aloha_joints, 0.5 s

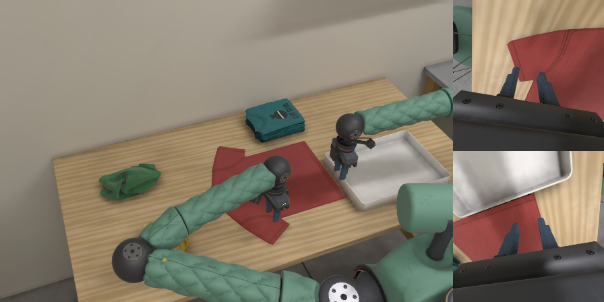R joints 109 40 -96 126 105 -86 1, 570 -61 122, 0 0 -100, -100 10 0, 34. L joints 101 61 -90 139 101 -93 -7, 508 224 88, 0 0 -100, 99 10 0, 34. Torso joints 463. Base. Camera -450 739 1389, 68 -25 -68, -35 -94 -1
[1.764, 1.073, -1.562, 2.419, 1.759, -1.621, -0.117, 0.31, 1.905, 0.690, -1.670, 2.206, 1.839, -1.507, 0.022, 0.31, 0.463, 0.000, 0.000, 0.000]

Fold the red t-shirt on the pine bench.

[1.696, 1.085, -1.618, 2.471, 1.651, -1.565, -0.176, 0.31, 1.813, 0.673, -1.749, 2.231, 1.698, -1.429, -0.035, 0.31, 0.463, 0.000, 0.000, 0.000]
